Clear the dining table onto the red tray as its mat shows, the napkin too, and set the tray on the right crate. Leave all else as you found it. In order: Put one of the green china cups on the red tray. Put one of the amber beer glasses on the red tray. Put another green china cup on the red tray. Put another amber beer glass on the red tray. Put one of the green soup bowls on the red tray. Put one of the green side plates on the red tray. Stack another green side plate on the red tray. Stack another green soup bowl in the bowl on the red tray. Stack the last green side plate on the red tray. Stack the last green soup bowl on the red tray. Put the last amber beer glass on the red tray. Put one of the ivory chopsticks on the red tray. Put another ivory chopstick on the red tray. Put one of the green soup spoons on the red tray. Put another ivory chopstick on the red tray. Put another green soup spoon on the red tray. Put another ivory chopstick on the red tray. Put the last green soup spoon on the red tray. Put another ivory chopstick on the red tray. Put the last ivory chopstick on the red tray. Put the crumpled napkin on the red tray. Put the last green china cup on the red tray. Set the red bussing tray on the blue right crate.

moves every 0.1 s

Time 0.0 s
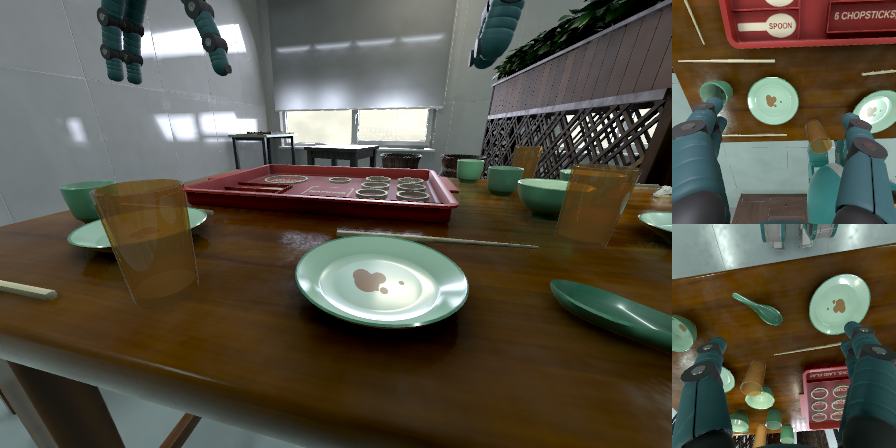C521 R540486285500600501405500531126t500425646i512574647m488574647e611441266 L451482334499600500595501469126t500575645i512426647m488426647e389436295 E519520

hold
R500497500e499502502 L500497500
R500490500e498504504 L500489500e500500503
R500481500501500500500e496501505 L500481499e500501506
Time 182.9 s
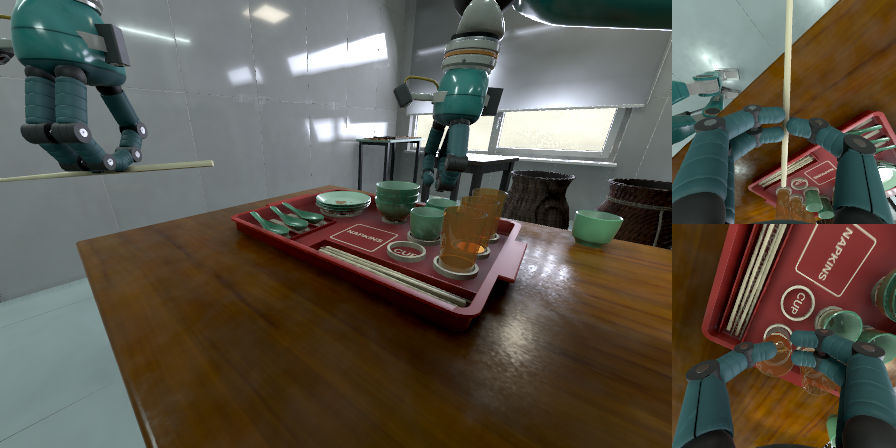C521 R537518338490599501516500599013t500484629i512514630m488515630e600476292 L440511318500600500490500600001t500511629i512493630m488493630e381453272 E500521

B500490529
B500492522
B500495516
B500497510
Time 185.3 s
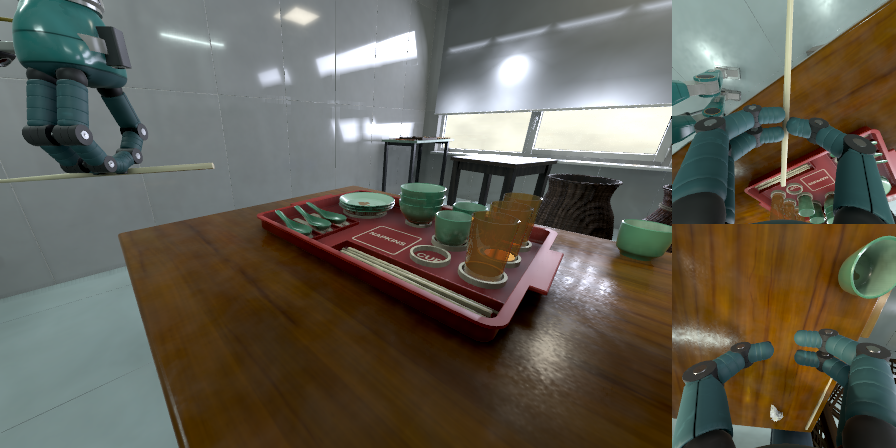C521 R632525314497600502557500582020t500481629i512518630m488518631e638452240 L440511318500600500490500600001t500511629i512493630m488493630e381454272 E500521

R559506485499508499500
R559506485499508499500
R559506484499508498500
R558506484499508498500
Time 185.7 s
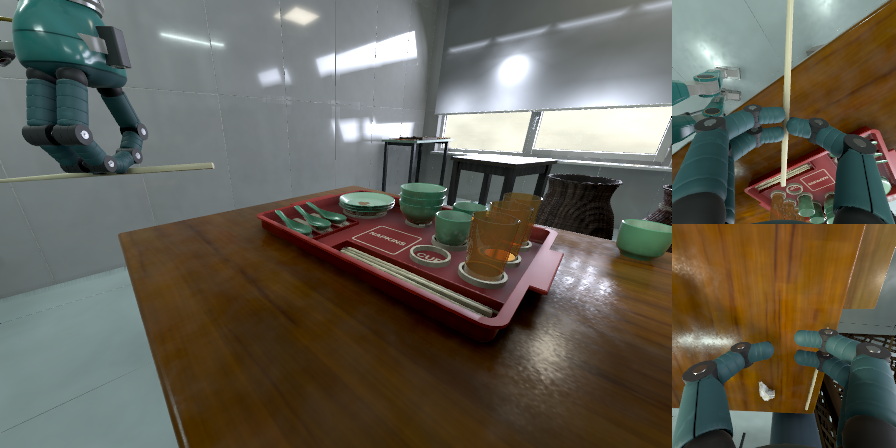C521 R658528308498600501567500574020t500481629i512518630m488518631e639451238 L440511318500600500490500600001t500511629i512493630m488493630e381454272 E500521

R557506484499507498500
R554506485499507499500
R548504488499507499500
R532503492
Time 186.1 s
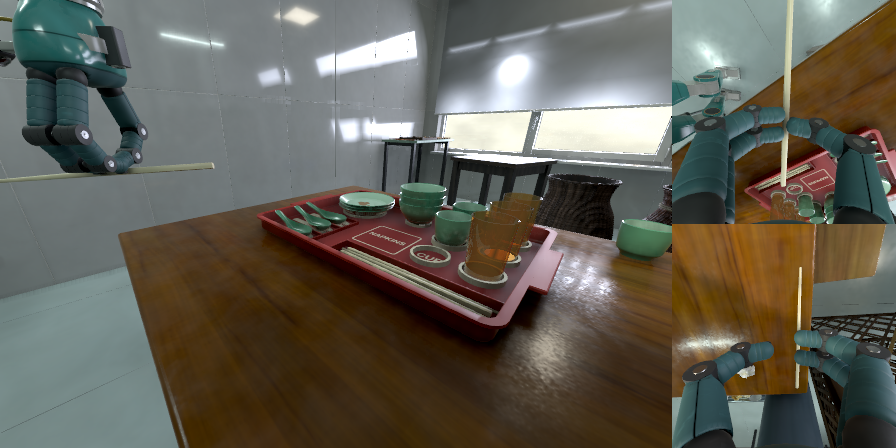C521 R681530302498600500575501567020t500481629i512518630m488518631e639459242 L440511318500600500490500600001t500511629i512493630m488493630e381454272 E500521

R516502496500502498500
R507500499
R503500500
R501500500
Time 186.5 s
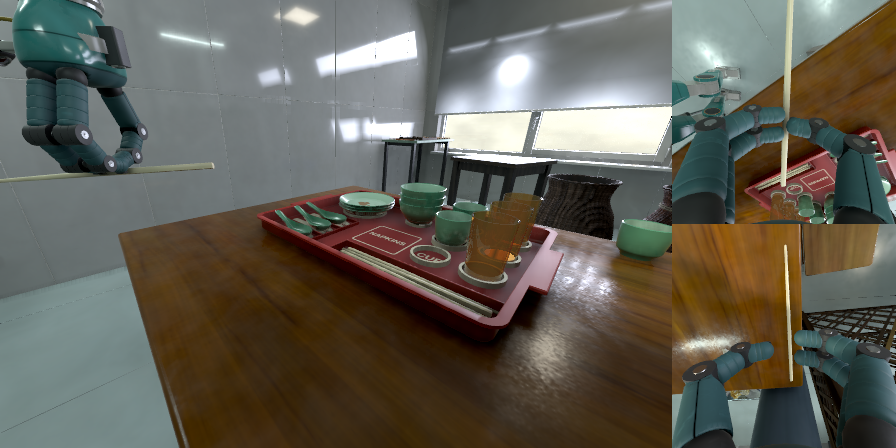C521 R686531301500600500576500565020t500481629i512518630m488518631e639462243 L440511318500600500490500600001t500511629i512493630m488493630e381454272 E500521

hold
hold
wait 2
R504510497
R508520493
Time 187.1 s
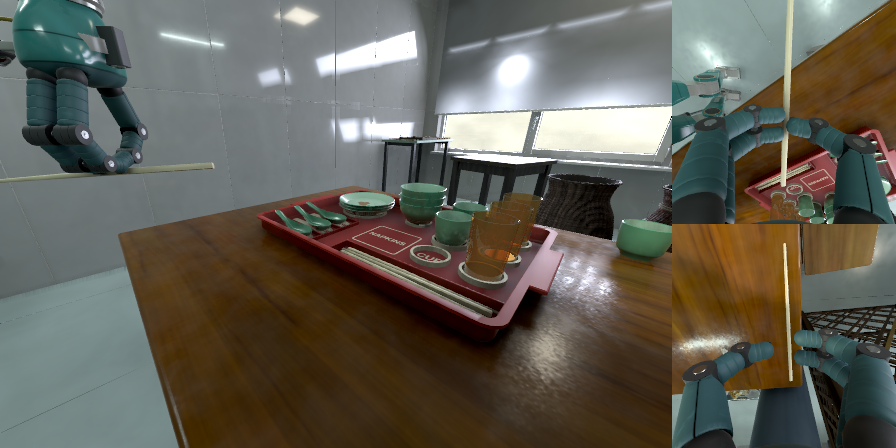C521 R687532300500600500576499565020t500481629i512518630m488518631e639463243 L440511318500600500490500600001t500511629i512493630m488493630e381454272 E500521

R512529490
R514533489500499500500
R511531490
R508524493
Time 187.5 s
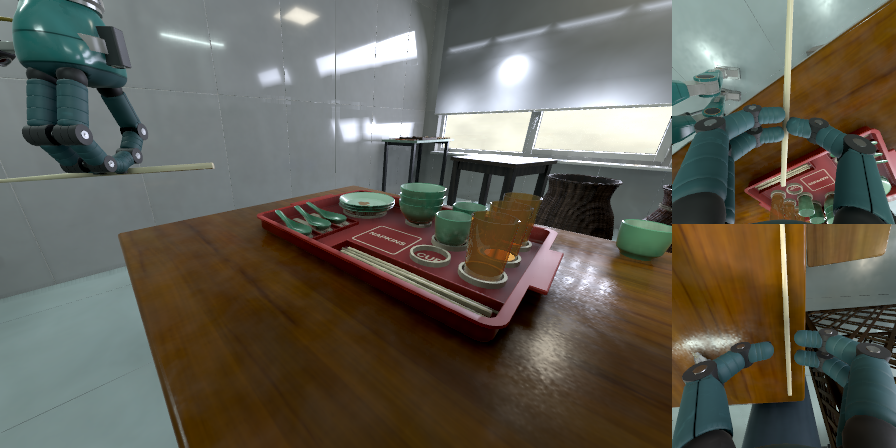C521 R692545296500600500575500566020t500481629i512518630m488518631e638472246 L440511318500600500490500600001t500511629i512493630m488493630e381454272 E500521

R505517497
R501512499
R500506500
hold
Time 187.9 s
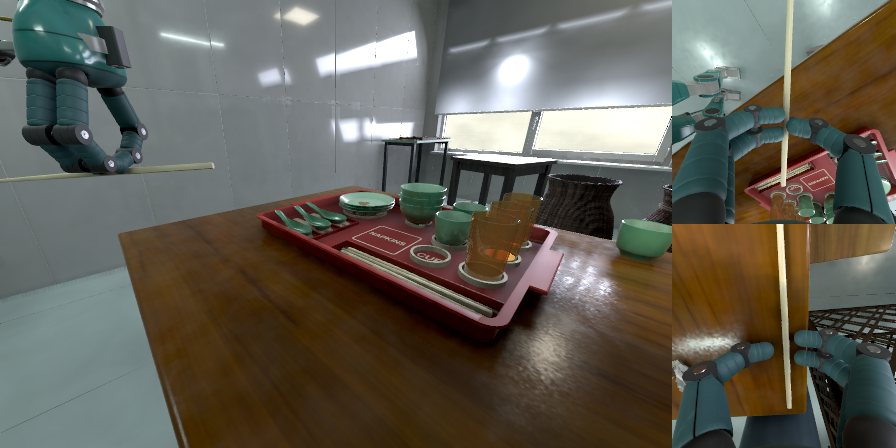C521 R693550295500600501575500566020t500481629i512518630m488518630e638476247 L440511318500600500490500600001t500511629i512493630m488493630e381454272 E500521

hold
Ri500500501
Rt500504501i500496501m500496501 L503501500500501500500
Rt500505500m500495500 L516504502500504500500t500496498i500502499m500502499
R500501500i500495500 L533508504500508500500
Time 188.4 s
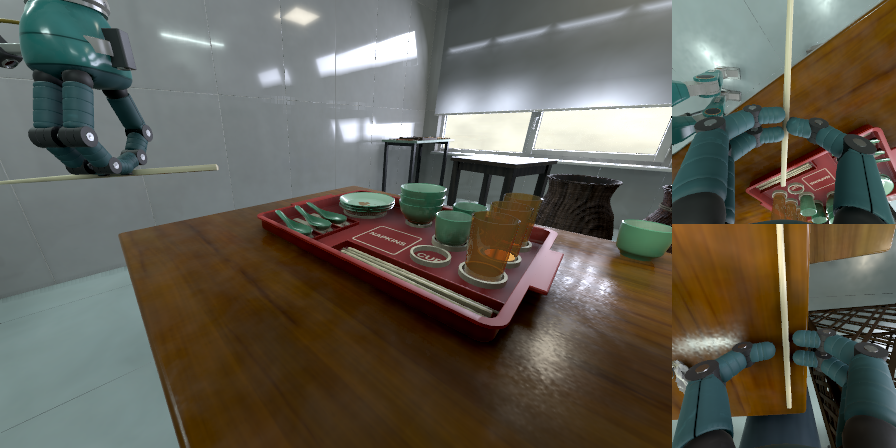C521 R693550295500600501575499566015t500484629i512516631m488515631e638476247 L442512318500600500493500600001t500511629i512493630m488493630e383454274 E500521

Rt500504500i500495500m500495500 L548511506500511500500
Ri500495500m500495500 L557513507500513500500
Rt500503500i500496500m500495500 L561514507500515500500
Rt500503500i500495500m500495500 L562515507501515500500
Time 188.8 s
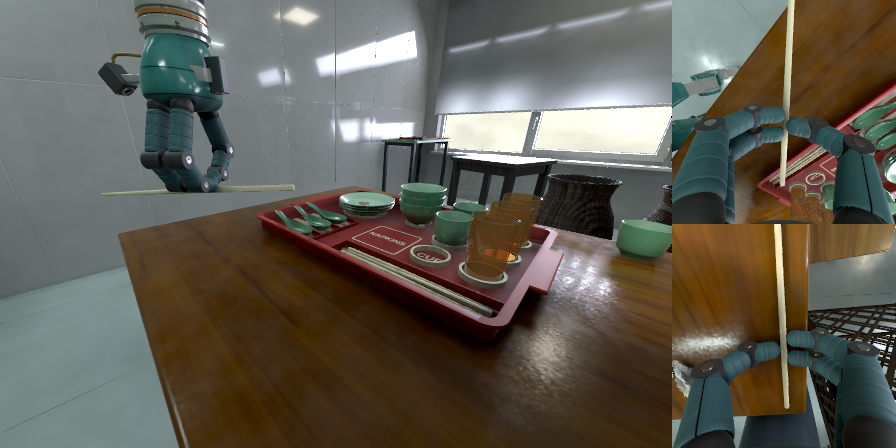C521 R693550295500600500575500566006t500488629i512510630m488510631e638476247 L466518321500600499513501599001t500511629i512493630m488493630e399460289 E500521

Rt500503500i500496500m500495500 L562515507501515500500
Rt500499500i500496500m500500501 L561515507501515500500e553508523
Rt500500499i500500499m500499499e500498502 L561514507501515500500
Rt500502498i500499499m500498498 L558514507500514499500
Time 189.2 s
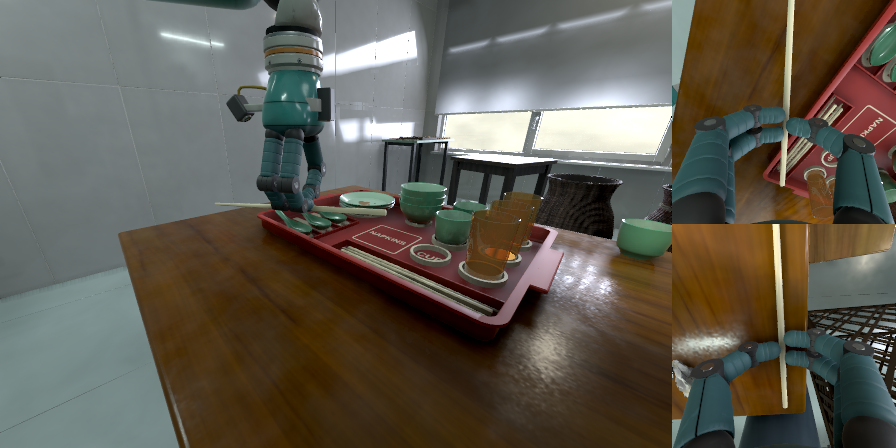C521 R693550295500600500575500566003t500488629i512508630m488508631e638475248 L493524325499600500535501594001t500511629i512493630m488493630e423464300 E500521

L548511506500511499500
Rt500504499 L535509503501508500500
R499500500 L519504502501505500500
Rt500503499
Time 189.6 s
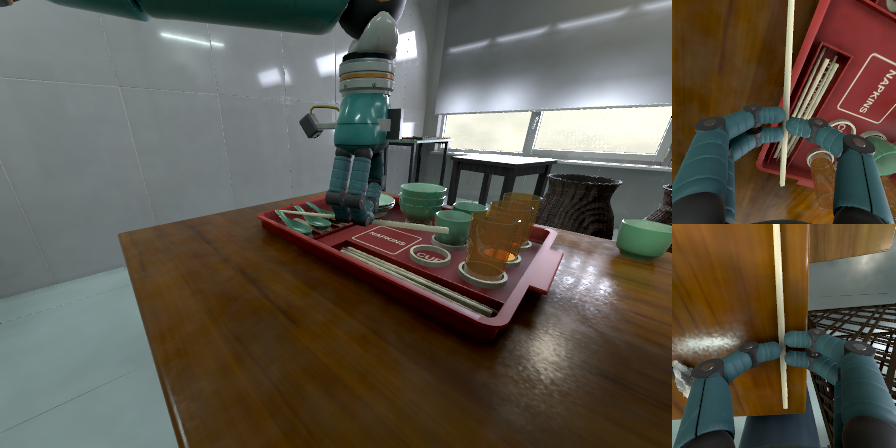C521 R693550295500600500575500566002t500489629i512508630m488508630e637475248 L509528326499600500547501588001t500511629i512493630m488493630e439467302 E500521

R499495500i500498499
R500490500 L499500500
R501486500
R498484501500499500500
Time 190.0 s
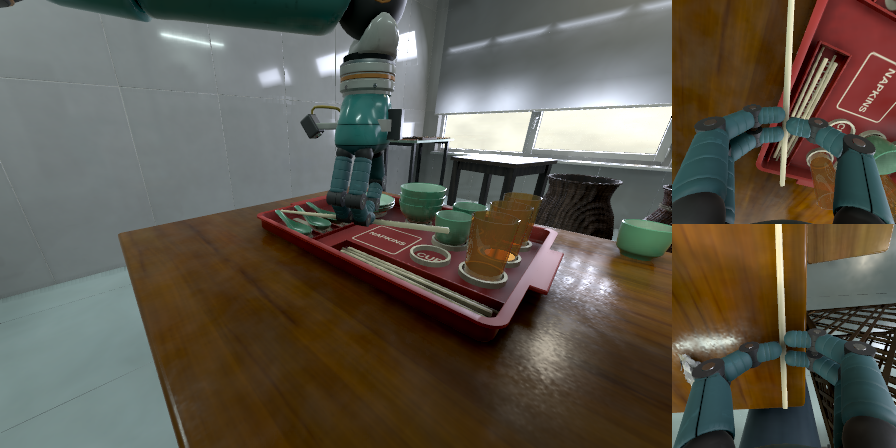C521 R693547295500600500575500566002t500489629i512508630m488508630e638472247 L509528327500600500547500588001t500511629i512493630m488493630e439467302 E500521

R485484504500497500500 L500500500
R472485506500495500500
R460485508500494501500
R448485510500492501500
